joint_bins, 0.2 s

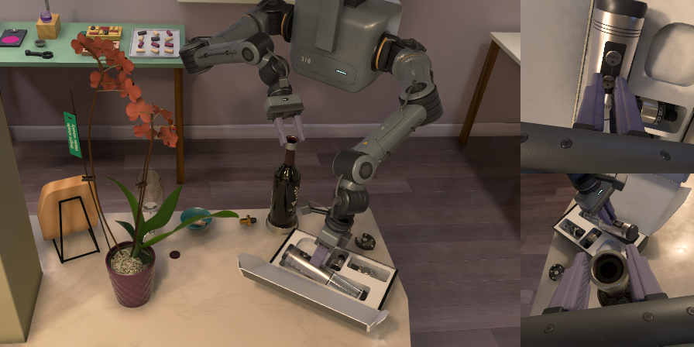R joints 78 16 -62 106 -65 -32 -72, 524 135 311, 51 65 -56, 79 -61 0, 41. L joints 100 31 -123 53 -58 29 -144, 676 328 101, 15 -20 -97, -98 -13 -13, 13. Torso joints 474. Base. Camera 1656 711 1150, -69 -40 -60, -55 83 7

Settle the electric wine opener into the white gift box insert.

120 131 123 130 137 124 120 67 127 119 122 126 124 119 130 0 128 128 128 128
